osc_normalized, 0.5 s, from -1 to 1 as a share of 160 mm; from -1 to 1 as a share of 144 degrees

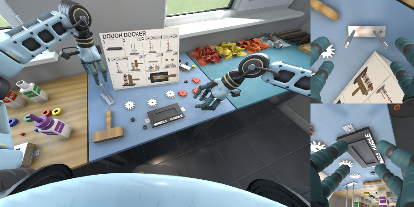R 422 -181 126, 0 42 -91, -100 0 0, 34, tips 19 -25 131, 19 25 131, -19 26 131, -19 -25 131. L 500 304 189, -13 11 -99, 67 75 0, 82, tips 19 49 131, 19 -49 131, -19 -49 131, -19 49 131. Base. Camera 125 4 531, 56 4 -83, 6 -100 0

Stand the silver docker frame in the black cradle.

[0.000, 0.000, 0.000, 0.000, 0.000, 0.000, 0.38, 0.000, 0.000, 0.000, 0.000, 0.000, 0.000, 0.000, 0.000, 0.000, 0.000, 0.000, 0.000, 0.072, -0.022, -0.236, 0.000, 0.000, -0.003, -0.49, 0.000, 0.000, 0.000, 0.000, 0.000, 0.000, 0.000, 0.000, 0.000, 0.000, 0.006, -0.002, 0.000, 0.000, 0.000]
